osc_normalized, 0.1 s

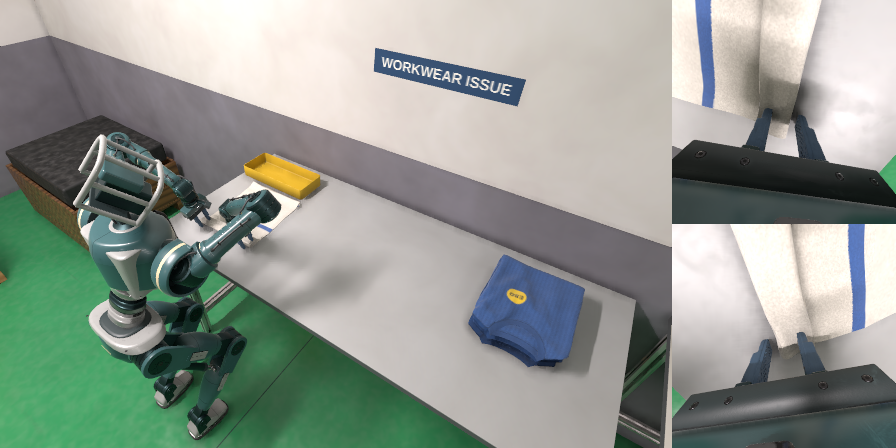R 387 -103 822, 21 -1 -98, 98 -1 21, 36. L 375 145 821, 23 -1 -97, -97 0 -23, 33. Base. Camera -340 -1067 1923, 62 43 -66, 58 -82 0

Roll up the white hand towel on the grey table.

[0.000, 0.000, 0.000, 0.000, 0.000, 0.000, 0.38, 0.000, 0.000, 0.000, 0.000, 0.000, 0.000, 0.52, 0.000, 0.000, 0.000]
